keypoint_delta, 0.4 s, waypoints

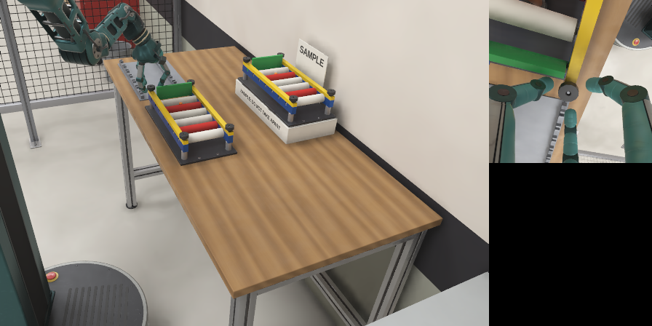R -277 664 1381, 1 100 0, -98 1 -19, 50, tips 0 -34 152, 28 16 152, -30 17 152. Base. Camera 756, 4 57 82, 100 -7 0

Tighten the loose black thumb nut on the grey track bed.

R504502500504499499495499497i501501500m501500501 B500500500
